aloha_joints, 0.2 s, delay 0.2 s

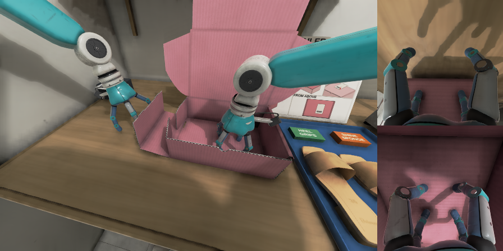R joints 70 21 -89 76 75 -68 -62, 441 -60 15, 0 0 -100, -70 72 0, 67, tips 0 -39 123, 40 0 123, 0 41 123, -40 0 123. L joints 83 54 -118 88 122 -34 -110, 462 263 51, -2 -30 -95, 72 65 -22, 119, tips 0 66 123, 66 0 123, 0 -66 123, -67 0 123. Torso joints 481. Base. Head 12 41. Camera 156 17 322, 74 15 -66, 20 -98 0
[1.453, 0.949, -2.065, 1.539, 2.134, -0.595, -1.917, 0.94, 0.000, 0.066, 0.123, 0.066, 0.000, 0.123, 0.000, -0.066, 0.123, -0.067, 0.000, 0.123, 1.219, 0.373, -1.555, 1.335, 1.314, -1.187, -1.085, 0.53, 0.000, -0.039, 0.123, 0.040, 0.000, 0.123, 0.000, 0.041, 0.123, -0.040, 0.000, 0.123, 0.481, 0.000, 0.000, 0.000, 0.202, 0.720]

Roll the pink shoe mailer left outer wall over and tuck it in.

[1.537, 0.772, -2.225, 1.507, 1.893, -0.608, -1.560, 0.94, 0.000, 0.066, 0.123, 0.066, 0.000, 0.123, 0.000, -0.066, 0.124, -0.066, 0.000, 0.124, 1.199, 0.349, -1.571, 1.301, 1.300, -1.169, -1.088, 0.50, 0.000, -0.039, 0.123, 0.042, 0.000, 0.125, 0.000, 0.038, 0.123, -0.051, 0.000, 0.124, 0.480, 0.000, 0.000, 0.000, 0.201, 0.720]
